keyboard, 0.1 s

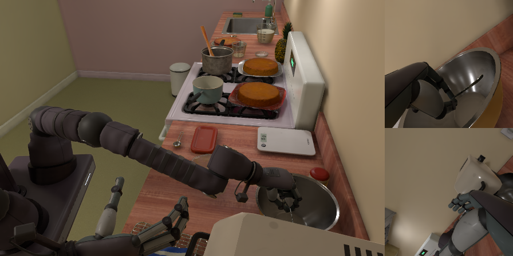R -92 389 371, 42 -13 90, 91 3 -42, 114, tips 15 -24 137, 21 109 141, 4 109 141, -13 110 136, -28 111 118. L 258 660 558, 40 92 -3, -91 40 6, 0, tips 16 -37 139, 16 -50 140, 7 -38 65, -9 -36 58, -23 -35 52. Camera 721, -2 56 83, 100 3 0

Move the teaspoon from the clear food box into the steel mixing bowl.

L> a1 f7
